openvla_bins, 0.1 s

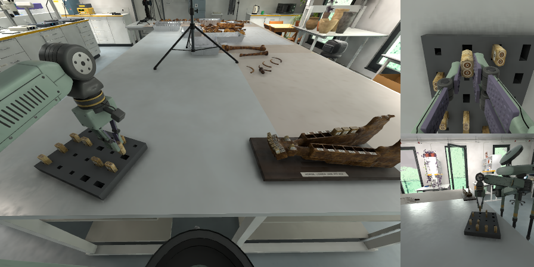R -275 29 478, 0 73 68, -34 64 -69, 16. Base. Head -1 43. Camera 450, 0 -73 -68

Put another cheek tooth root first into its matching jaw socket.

128 125 125 128 128 128 21 128 128 128 128 128
